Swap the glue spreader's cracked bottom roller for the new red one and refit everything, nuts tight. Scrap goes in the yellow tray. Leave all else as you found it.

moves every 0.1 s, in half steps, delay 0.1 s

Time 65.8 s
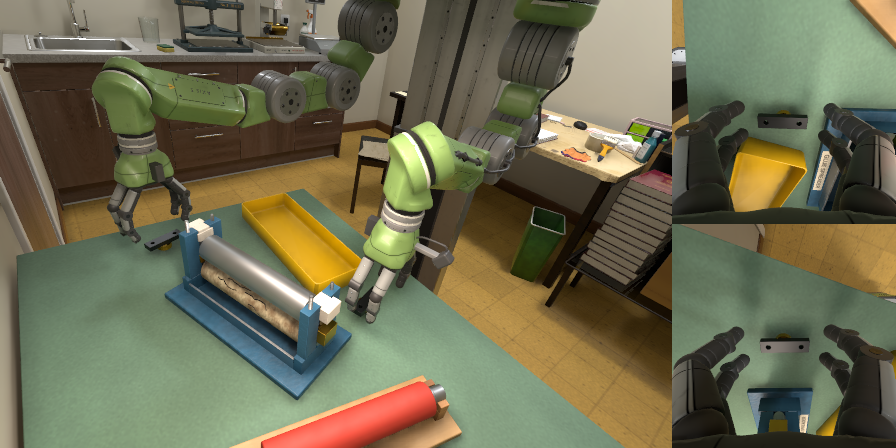C533 R422599397504600496558501582087t519449647i518552647m482551647r482449647e475547453 L530599359496600504442500418087t518551647i518448647m482449647r482551647e581554415

R535464473498500498500t500507500i500488500m500489500r500511500 L490448414500500502500i500511500m500511500r500489500
R545452463498500498500t500504500i500488500m500488500r500512500 L489438400500500502500t500497500i500512500m500512500r500489500
R553446457498500496500t500503500i500488500m500488500r500512500 L489436398502500504500t500497500i500512500m500512500r500488500
R555440455t500508500i500495500m500495500r500505500 L488440410t500492500i500505500m500505500r500495500
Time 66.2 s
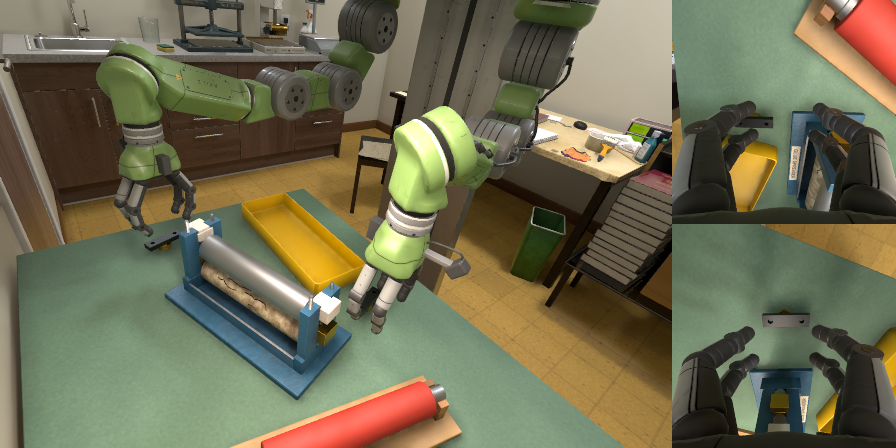C533 R429592392505600495558501581061t519460647i518537647m482537647r482462647e478544451 L527590342495600505442501418061t518540647i518462647m482462647r482538647e574545401

R553444459498500496500t500511500i500495500m500495500r500506500 L486450428t500489500i500505500m500505500r500494500
R547450465t500505499i500492498m500491498r500508498 L469460457498500504500t500495499i500509498m500509498r500491498
R539458473500500496500t500516495i500472491m500472491r500528491 L452468485500500504500t500484495i500528491m500528491r500472491
R527470481t500503499i500497499m500496499r500503499 L452480507t500495499i500505499m500505499r500495499
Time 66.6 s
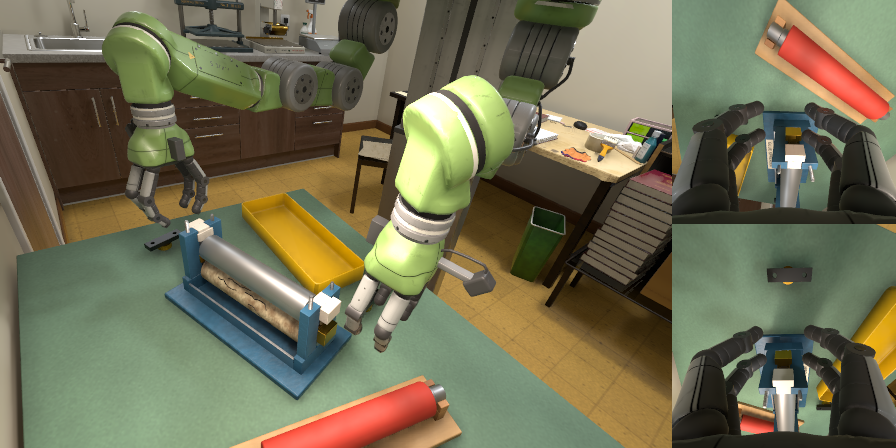C533 R440581382507600494558501581043t519470647i518529647m482528647r482472647e481537446 L523579326493600506442501419043t518530647i518471647m482471647r482529647e568532387

R516482488t500499501i500507502m500508502r500493502 L459490519t500501501i500493502m500493502r500507502
R510490496498500498500m500514504 L478498517498500502500i500486504m500486504
hold
hold
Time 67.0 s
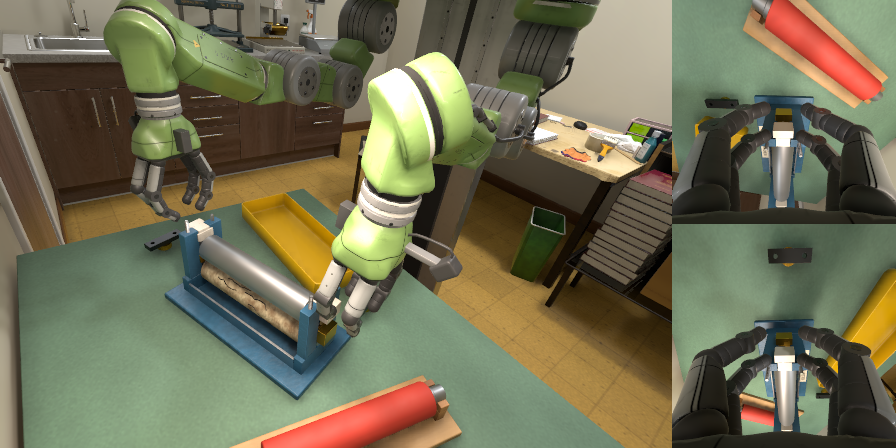C533 R444576378508599494558500581037t519473646i518526646m482525646r482475646e483534443 L514577328492599506442500419036t518527646i518475646m482475646r482525646e564530386

hold
hold
hold
hold
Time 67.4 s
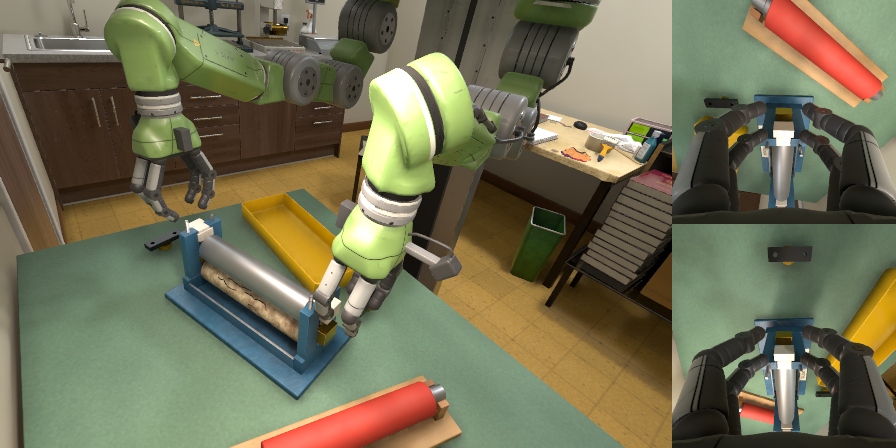C533 R444576378509599494558500581040t519472646i518528646m482527646r482473646e482534443 L514577328491599506442500419039t518528647i518472646m482472646r482527647e564530386

R506512500 L498510506
R512524496 L494522508
R514528494 L492528510
R512524494 L492524510
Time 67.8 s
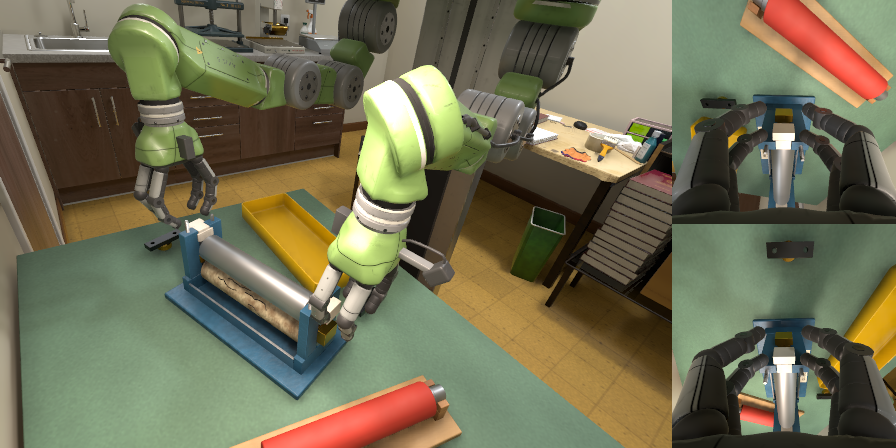C533 R445580377509599494558500581040t519472646i518528646m482528646r482473646e483536443 L513580329492599506442500419040t518528647i518472646m482472646r482527647e563532387

R508514498 L496514508
hold
hold
hold
R502498502 Lm500510502r500489502
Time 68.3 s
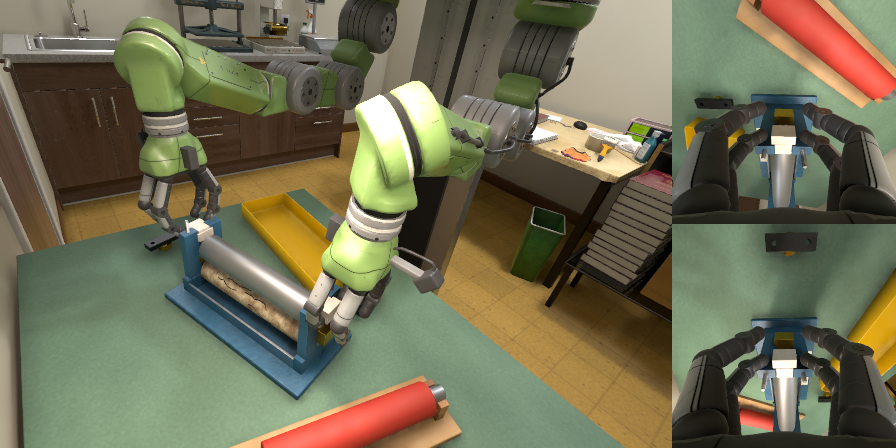C533 R446582377509599494558500581040t519472646i518528646m482528646r482473646e484538443 L512583330491599506442500419040t518528647i518472646m482472646r482527647e563535388

Lm500521493r500479493
Lm500521493r500479493
Lm500520492r500479492
L502498502m500520492r500480492
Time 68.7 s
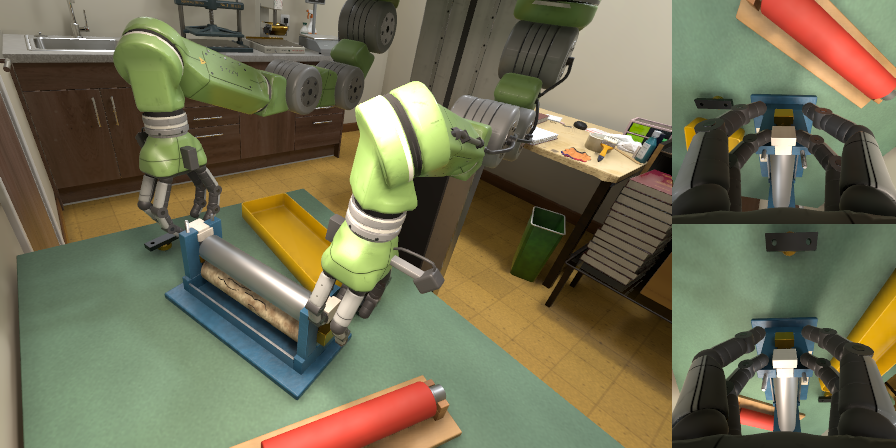C533 R446582376509599494558500581040t519472646i518528646m482528646r482473646e484538443 L512583330491599506442500419040t518528647i518472646m482480646r482520646e563535388

hold
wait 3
Rm500490502r500510502
Rm500479493r500521493
Rm500479493r500521493
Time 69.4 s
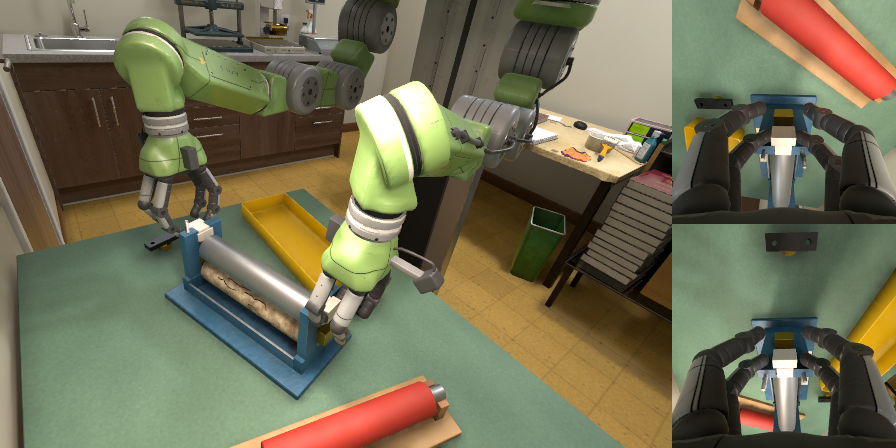C533 R446582377509599494558500581040t519472646i518528646m482526647r482474647e484538443 L512583330491599506442500419040t518528647i518472646m482480646r482520646e563535387

Rm500480492r500520492
Rm500480492r500520492
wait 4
R502482504 L502480502
R502464504 L502462502
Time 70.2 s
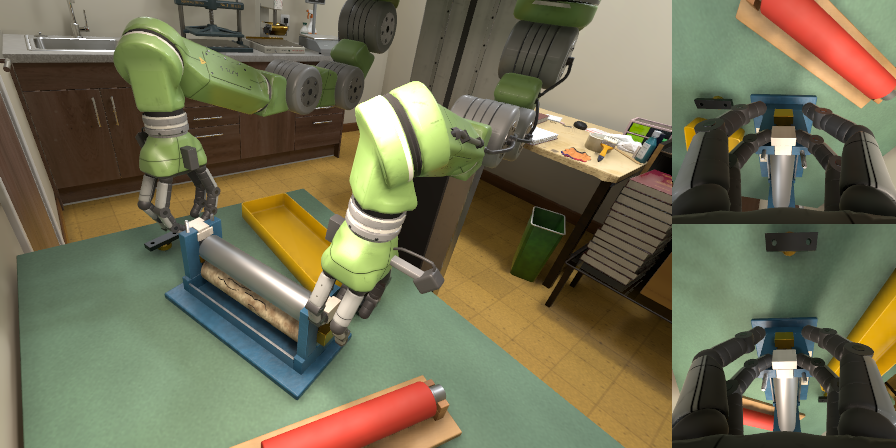C533 R446582377509599494558500581040t519472646i518528646m482520646r482480646e484538443 L512583330491599506442500419040t518528647i518472646m482480646r482520646e563535387

R502450504 L504450504
R504448506 L506448506
R504460516 L516460510
R501478528 L530480519
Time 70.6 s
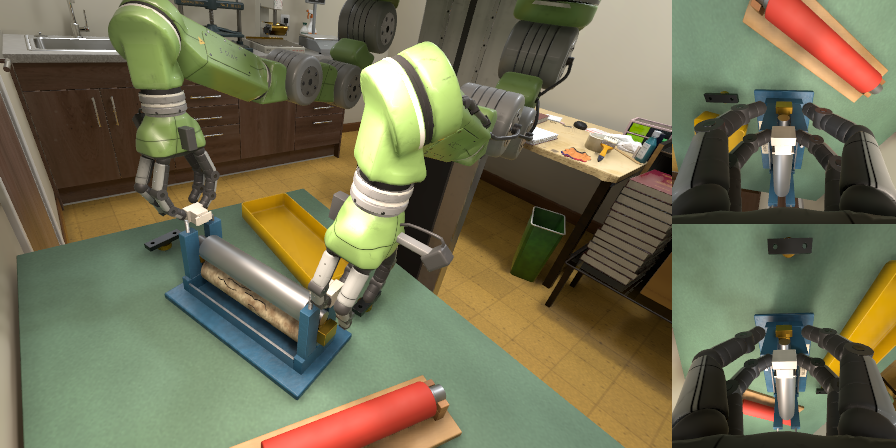C533 R446574377509599493558500581040t519472646i518528646m482520646r482480646e484532443 L512574330491599506442500419040t518528647i518472646m482480646r482520646e563529387

R501498542 L543500527
R501510548 L551512531
R503530544e507522530 L551530531
R501548538 L549550529
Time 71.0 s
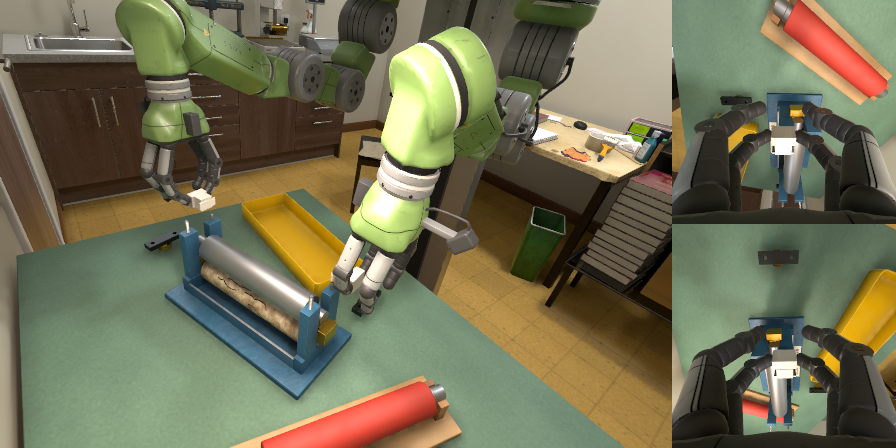C533 R446572384509599493558501581040t519472646i518528646m482520646r482480646e485533448 L520573334491599505442499418040t518528647i518472646m482480646r482520646e569531392

R499574542502500500500 L551572531
R499592548 L557586534
R501592550e507546520 L551584531e537556539
R501584546e513564534 L543574527e518522518
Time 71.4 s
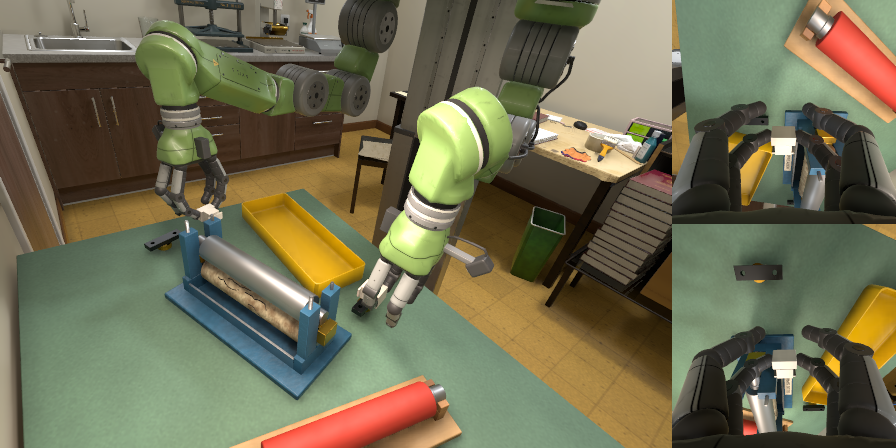C533 R446584392508599494558500581040t519472646i518528646m482520646r482480646e488544455 L530584340491599506442499419040t518528647i518472646m482480646r482520646e577543401

R501574532 L526572519
R502568518 L514574510
R500548506 L504560502500500500500
R502540504 L502546500
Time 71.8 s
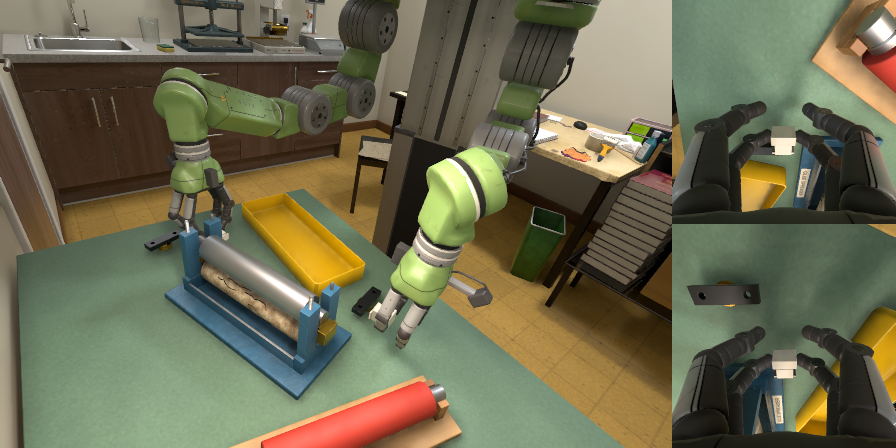C533 R446603400508599494558500581040t519472646i518528646m482520646r482480646e490556461 L537603344491599506442500419040t518528647i518472646m482480646r482520646e582551406

R500520502 L502524500
R502506502
L502498504
hold
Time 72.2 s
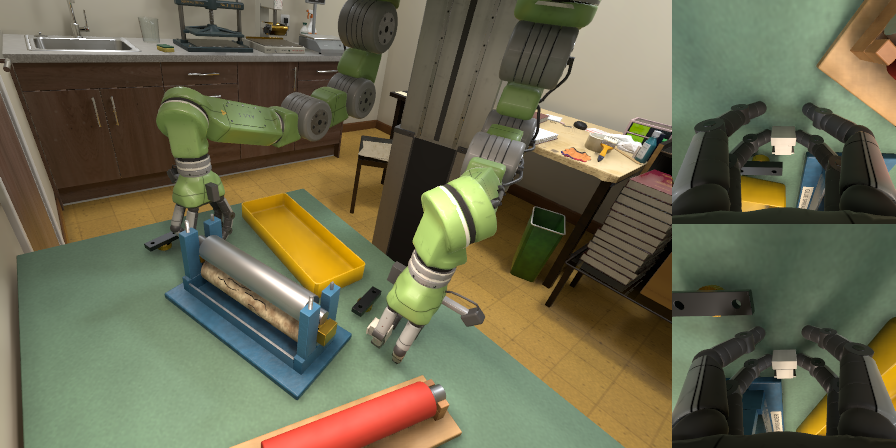C533 R446609400509599494558500581040t519472646i518528646m482520646r482480646e490559462 L537609344492599506442500419040t518528647i518472646m482480646r482520646e582554407

hold
hold
R500498500 L500498500
R500498500 L500498500
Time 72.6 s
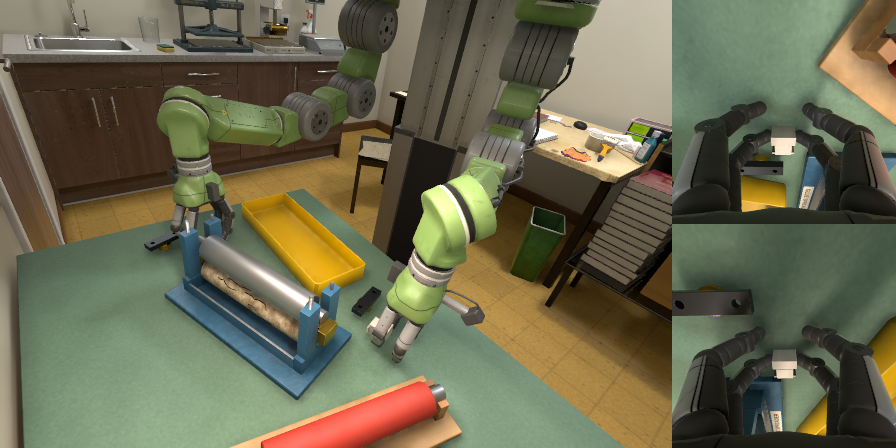C533 R446609400508599494558500581040t519472646i518528646m482520646r482480646e491559462 L537609344492599506442500419040t518528647i518472646m482480646r482520646e582554407

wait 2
Rm500485495r500515495 Lm500515494r500485494
Rm500495499r500505499 Lm500505499r500495499
Rm500501500r500499500 Lm500499500r500501500
Rt500498500i500502500m500501500r500499500 Lt500502500i500498500m500499500r500501500
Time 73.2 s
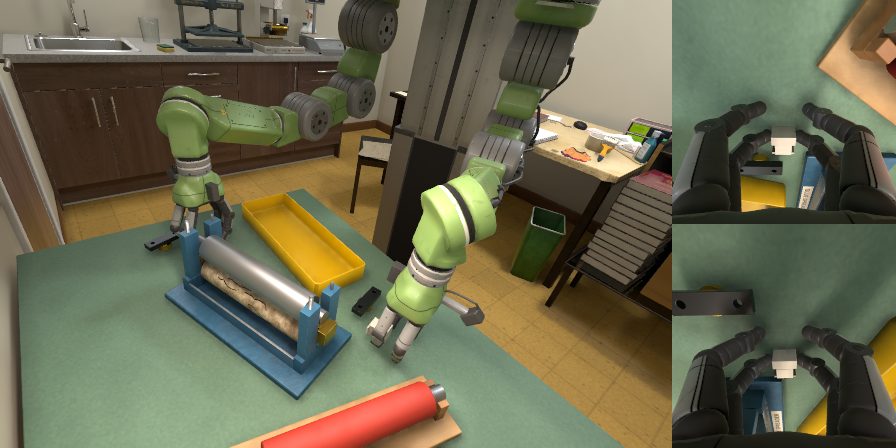C533 R446609400508599494558500581040t519472646i518528646m482521646r482479646e490559462 L537609344492599506442500419040t518528647i518472646m482479646r482521646e582554406

Rt500497500i500503500m500501500r500499500 Lt500503500i500497500m500499500r500501500
R502496502t500497500i500504500m500502500r500498500 L502494502t500503500i500496500m500498500r500502500
R502488500t500499500i500501500 L502478502t500506500i500494500m500493500r500507500
R500478500500504500500t500501500 L502458502t500509500i500490500m500485500r500515500
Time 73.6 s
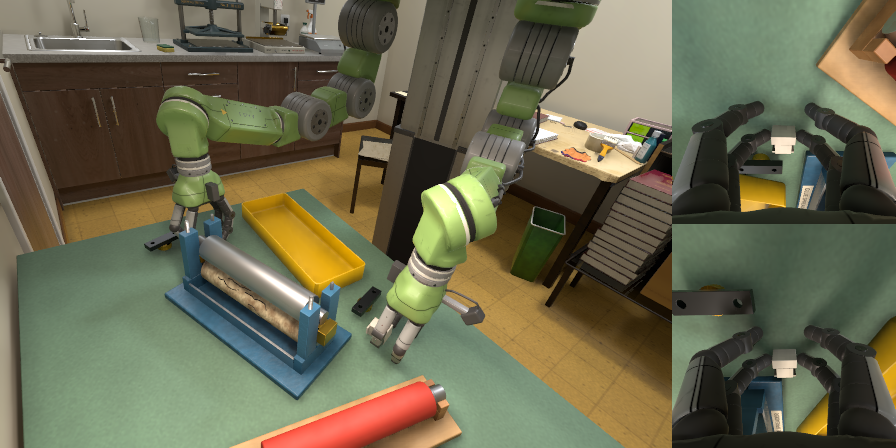C533 R446609400508599494558500581046t519469646i518531646m482523646r482477646e490559462 L537608344492599506442500419046t518531647i518469646m482476646r482523646e582554406

R496468496500512500500t500501500m500506500r500494500 L500426502t500506500i500493500
R494462492502520500500r500494500 L500400502i500497500e490458488
R490460484504532500500m500505500r500495500 L498388502e490450484
R485456478506546500500r500497500e490482484 L494392502500500498500e486438486
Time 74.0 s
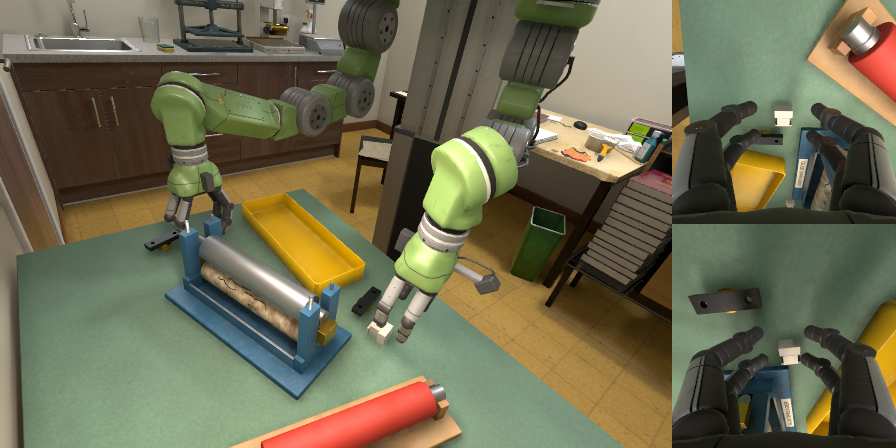C533 R445602398508600494567499575045t519470646i518530646m482529646r482472646e489556460 L537592344491599506442500419060t518538647i518462646m482463646r482537646e582548406

R479450471506558500500e477468463 L478402503r500501500e490460490
R477444465508568500500e483478476 L456420509500500498500e468446483
R475438461508574500500e473450453 L430446512498500496500e478462489
R475436459506576500500e473442451 L414472514e444472485
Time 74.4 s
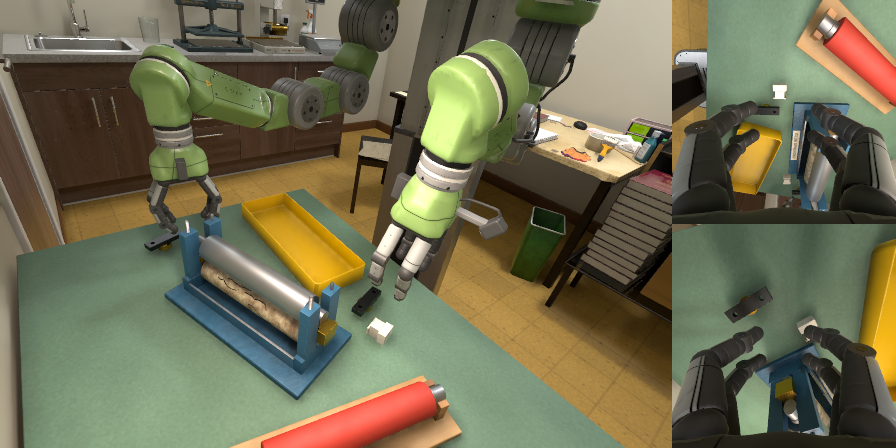C533 R440591391505600496593497538045t519470646i518530646m482530646r482470646e485550453 L530573345492600505442500418060t518538647i518462646m482462646r482538646e578537403

R473434461506576502500e473438457 L398498517498500496500e432488482
R475436463506576504500 L387510519498500496500
R477436465504572504500 L379516521496500496500
R481444469502566502500 L375516521494500496500
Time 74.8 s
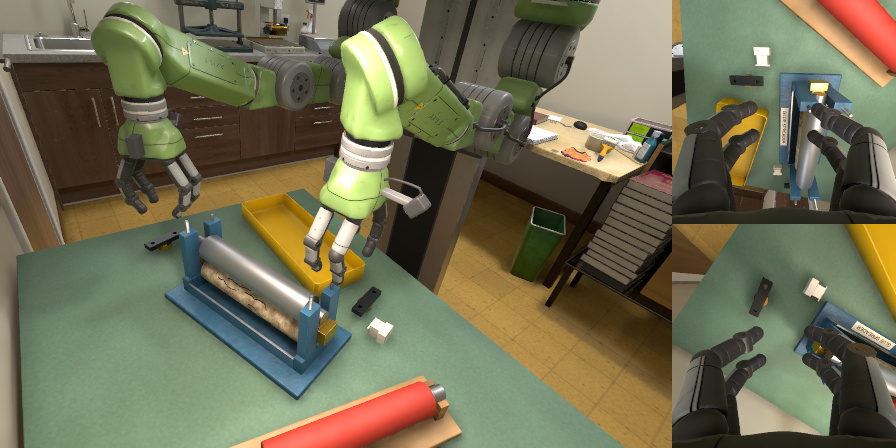C533 R434578383502600499598498483045t519470646i518530646m482530646r482470646e479537444 L508573348497600504442501418060t518538647i518462646m482462646r482538646e564532400

R483452474502554502500 L379516521494500498500
R487460480502544504500 L393514519496500500500
R492472488500532502500 L422512516496500500500
R498482494500520502500 L450506511
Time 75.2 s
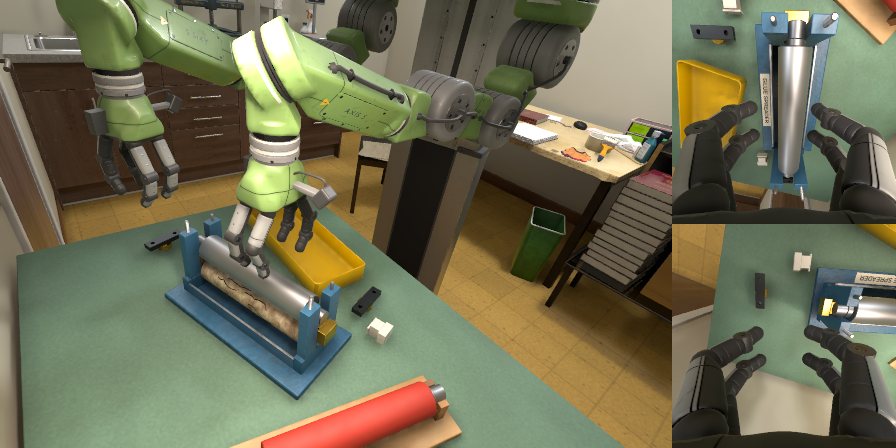C533 R430569377500600500585500447045t519470646i518530646m482530646r482470646e476526437 L484576352500600501442501419060t518538647i518462646m482462646r482538646e546529398

R502488498500510502500 L478504505
L496500502
hold
R504498504
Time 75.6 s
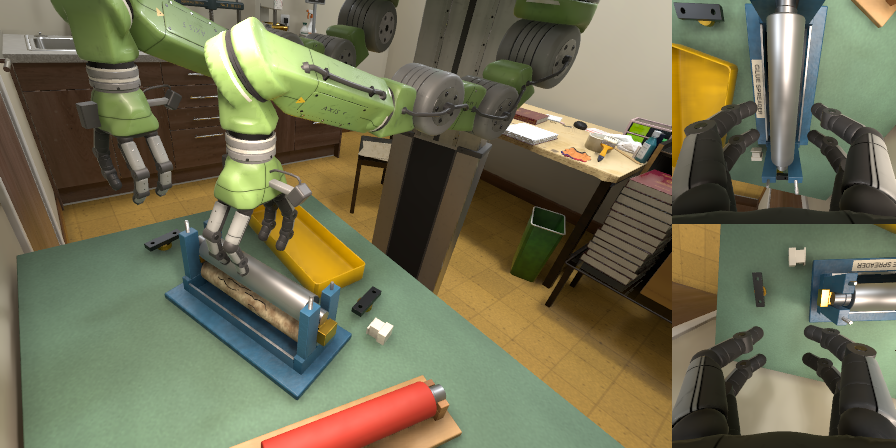C533 R429567376500600500581500442045t519470646i518530646m482530646r482470646e475524436 L479577353500600500442500419060t518538647i518462646m482462646r482538646e541527398

hold
hold
hold
hold
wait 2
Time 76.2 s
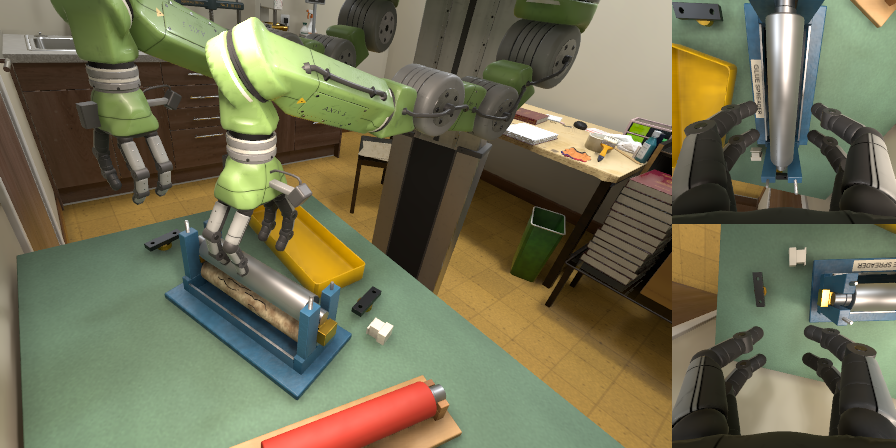C533 R429567376500600500581500442045t519470646i518530646m482530646r482470646e475524436 L479577353500600500442500419060t518538647i518462646m482462646r482538646e541527398

R506498504 L506498502
R508498504 L508498502
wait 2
R504498504
hold
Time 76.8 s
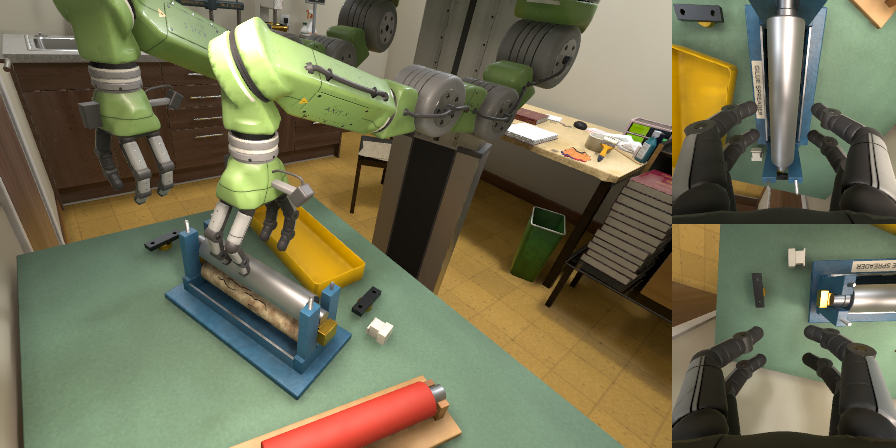C533 R430567376500600500581500442045t519470646i518530646m482530646r482470646e475524436 L479577353500600500442500419060t518538647i518462646m482462646r482538646e542528398

L504506502
L504520502
L504532502
L504540504
L502540502500500500500
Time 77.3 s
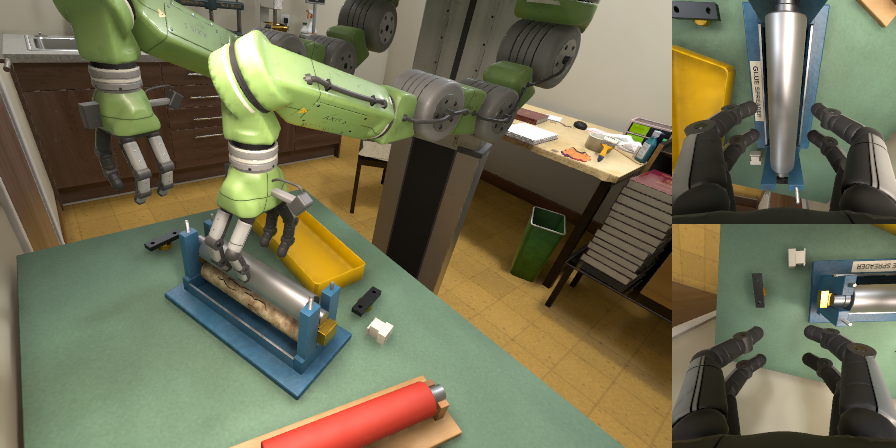C533 R430567376500600500581500442045t519470646i518530646m482530646r482470646e475524436 L479581353500600500442500419060t518538647i518462646m482462646r482538646e542530398

L504536502
L504524502
L504512502
hold
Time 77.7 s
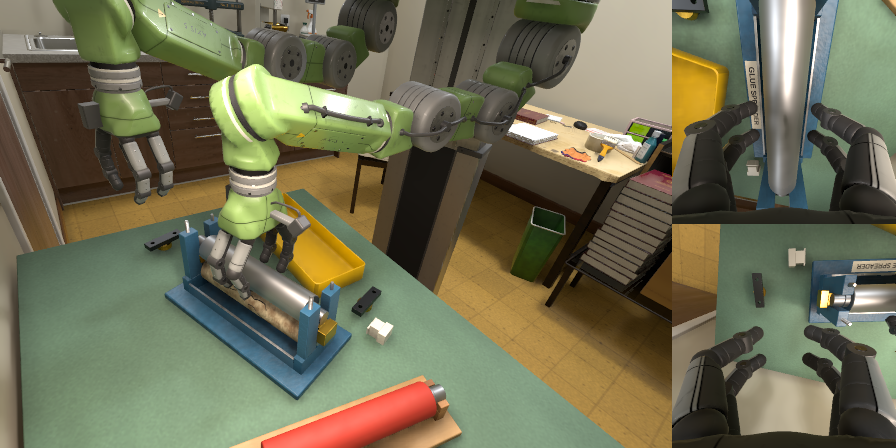C533 R429567376500600500581500442045t519470646i518530646m482530646r482470646e475524436 L479589353500600500442500419060t518538647i518462646m482462646r482538646e542534398

hold
Lt500498500i500502500m500501500r500498500
Lt500493500i500507500m500507500r500493500
Lt500488500i500512500m500512500r500488500
Lt500488500i500512500m500512500r500488500
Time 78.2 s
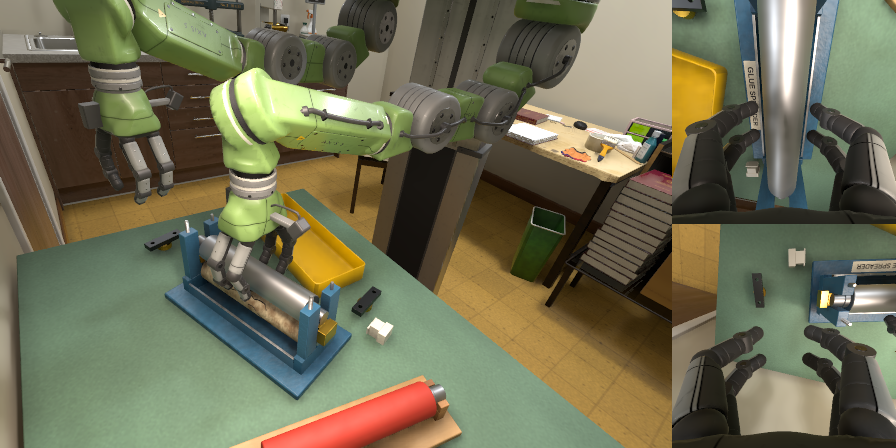C533 R430567376500600500581500442045t519470646i518530646m482530646r482470646e475524436 L479589353500600500442500419055t518535647i518464646m482464646r482536646e542535398

Lt500497500i500504500m500503500r500496500
Lt500485495i500522493m500522493r500478493
Lt500470487i500542480m500541481r500460480
Lt500463481i500550470m500550471r500451470
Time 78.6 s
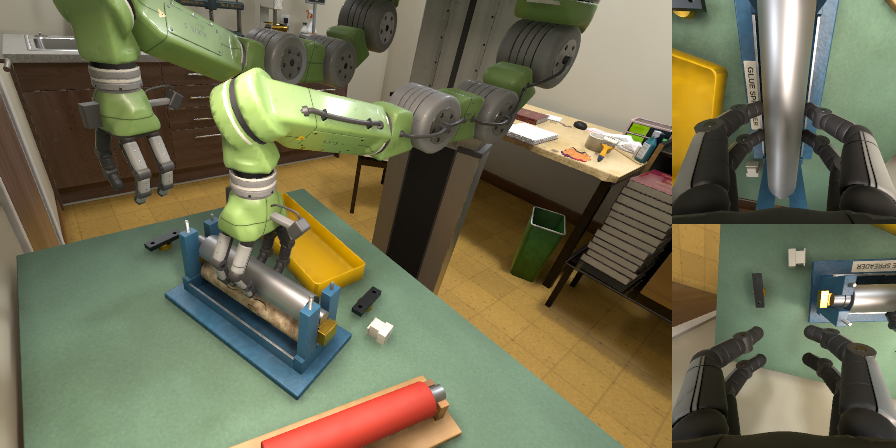C533 R430567376500600500581500442045t519470646i518530646m482530646r482470646e475524436 L479589353500600500442500419039t518527647i518472647m482472646r482527647e542535398

L504496502i500549472m500548473r500452472
L504484502t501466483i500548473r500454474
L504466502
L504444502m500547474
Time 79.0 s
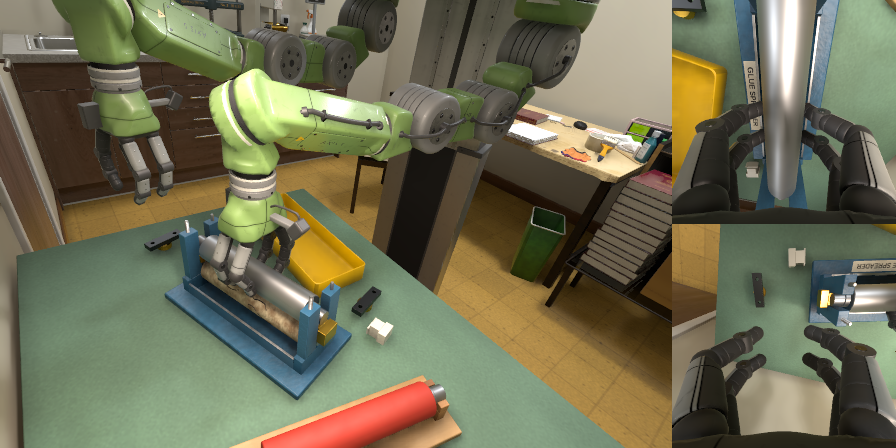C533 R429567376500600500581500442045t519470646i518530646m482530646r482470646e475524436 L479589353500600501442501419037t518525646i518473646m482473646r482526646e542535398

L506430504
L506422504
L506422502
L516434496
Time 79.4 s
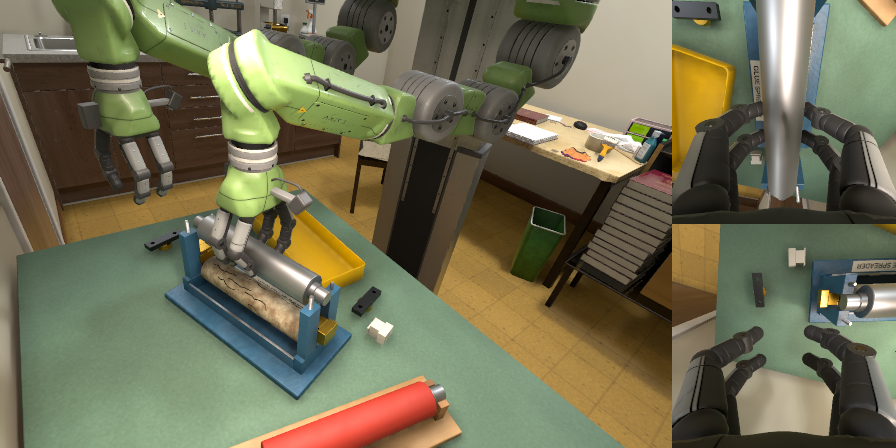C533 R429567376500600500581500442045t519470646i518530646m482530646r482470646e475524436 L479578353500600500442500419037t519525646i518473646m482473646r482526646e542528398

L530456495
L548474489
L564486486
L587492478
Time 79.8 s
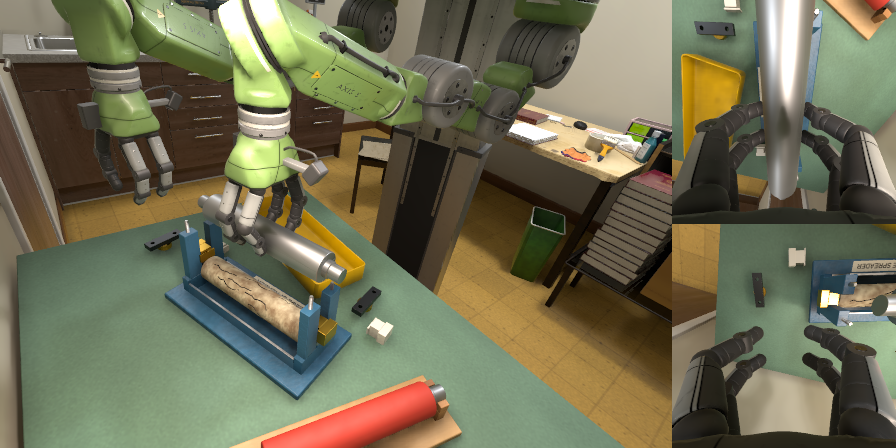C533 R429567376500600500581500442045t519470646i518530646m482530646r482470646e475524436 L484569352500600500442500419037t519525646i518473646m482473646r482526646e545524398

L607494473
L619496469
L623496469
L623496469
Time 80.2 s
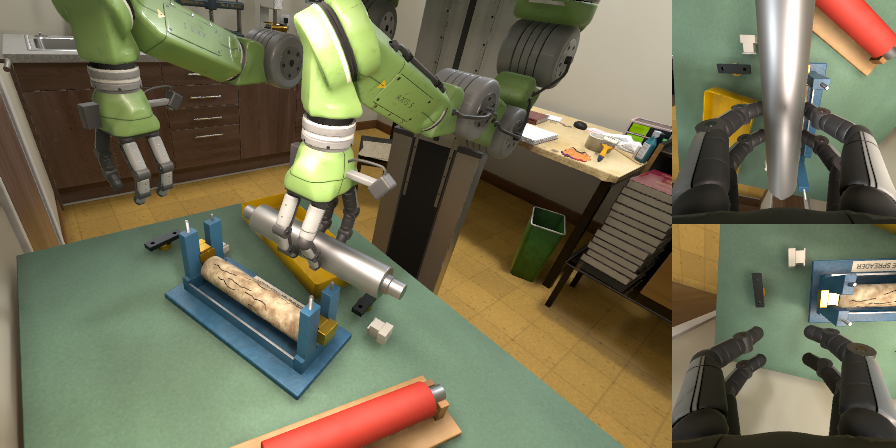C533 R429567376500600500581500442045t519470646i518530646m482530646r482470646e475524436 L501568347499600500442500419037t519525646i518473646m482473646r482526646e558528398

L623500467
L619514469
L615530471
L607548473
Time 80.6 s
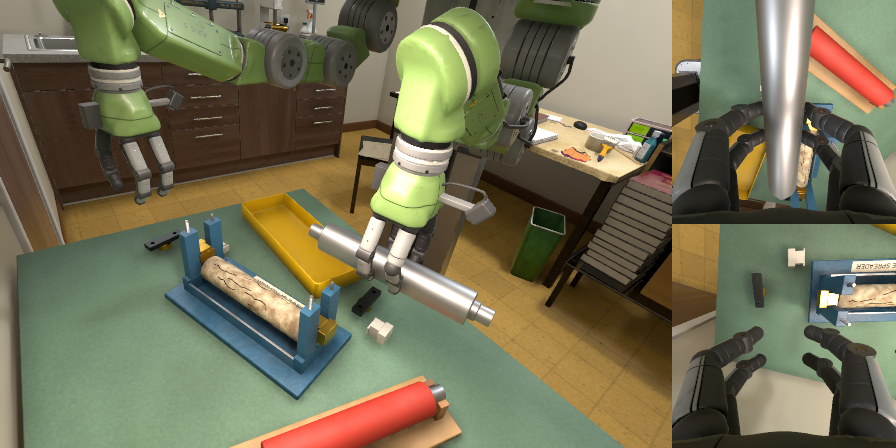C533 R430567376500600500581500442045t519470646i518530646m482530646r482470646e475524436 L529570338499600500442500419037t519525646i518473646m482473646r482526646e573530399

L599564475
L591578476
L585584480
L576582482
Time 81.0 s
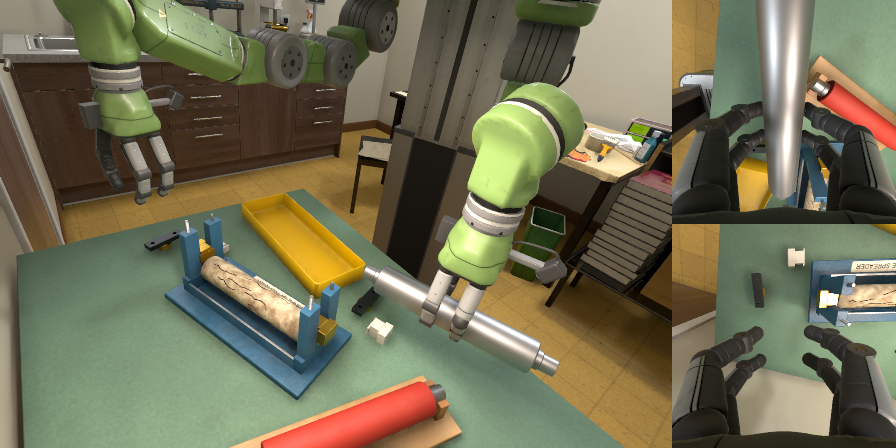C533 R430567376500600500581500442045t519470646i518530646m482530646r482470646e475524436 L551584332499600500442500419036t519525646i518473646m482473646r482526646e583540400

L570574484
L556558487
L542542493
L522530497
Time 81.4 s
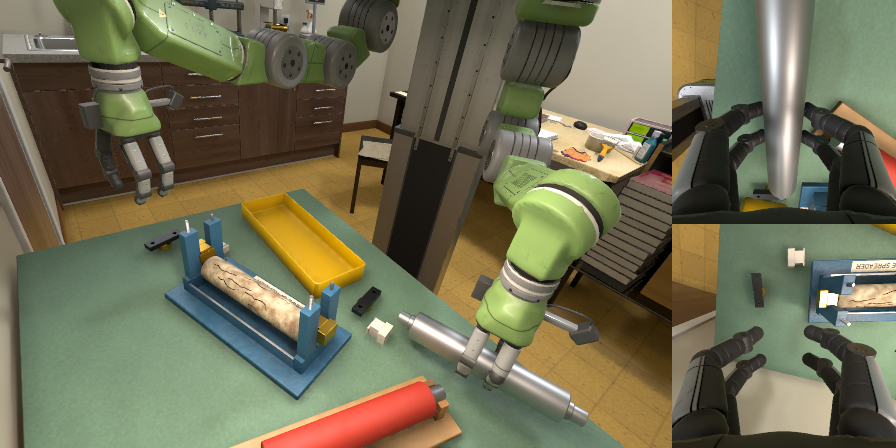C533 R430567376500600500581500442045t519470646i518530646m482530646r482470646e475524436 L565601327500600501442501419036t519525646i518473646m482473646r482526646e590550400

L508524502
L500512504
L500500504
hold
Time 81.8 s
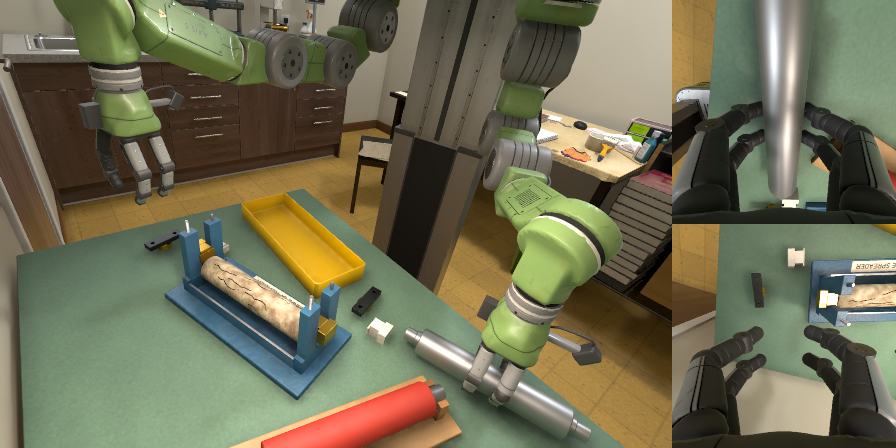C533 R430567376500600500581500442045t519470646i518530646m482530646r482470646e475524436 L568608327500600501442500419036t519525646i518473646m482473646r482526646e591554400

hold
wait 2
L498494504t499467484i501548472m501547473r501455475
L496494504
hold
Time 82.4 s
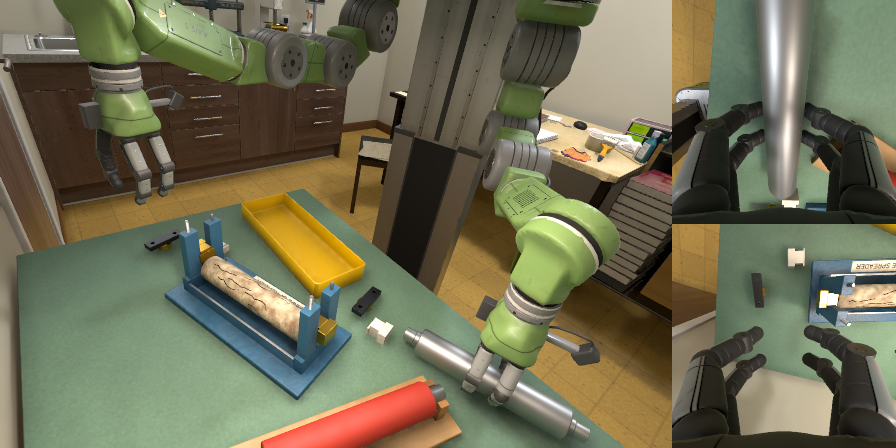C533 R430567376500600500581500442045t519470646i518530646m482530646r482470646e475524436 L568608327500600500442500419036t518525646i518473646m482473646r482526646e591554400

hold
Rm500499500r500501500 Lt500469486i501545476m501544477r501458478
Rt500502500i500496500m500496500r500504500 L500498504t500485495i501522493m501522493r501479493
Rt500510498i500485497m500485497r500514497 Lt500501500i500500501m500500501r500500501
R502496506t500502500i500497500m500497500r500503500 Lt500501500i500499500m500499500r500501500
Ri500502501m500503501r500497501 Lt500501500i500499500m500499500r500501500
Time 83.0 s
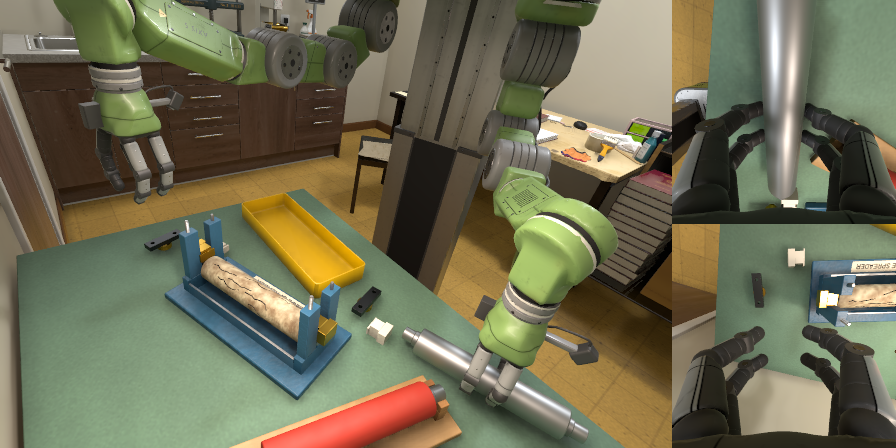C533 R430567376500600500581500442036t519473646i518526646m482525646r482475646e475524436 L568608327500600500442500419039t518527646i518472647m482472646r482527646e591554400

R502500504 L502496504t500501499i500499499m500499499r500501499
R506504504500488500500 L500482502t500503500i500497500m500497500r500502500
R510510506498474498500r500499500 L496464502t500505500i500495500m500495500r500505500
R516518508498456498500i500501500 L482452504i500496500m500496500
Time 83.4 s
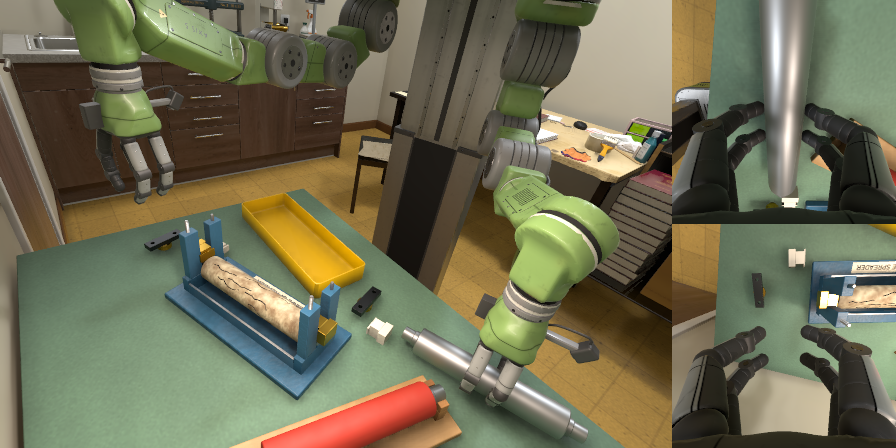C533 R430568376500600500583500445038t519473646i518527647m482527647r482472647e475525436 L568606327500600500442500419044t518530646i518470646m482470646r482529646e591553400

R520526509496442498500 L464450505502500502500m500498500
R524532507496430496500 L444456503
R526534507496422496500 L428466502502500504500
R526534507494418498500 L408468502504500504500
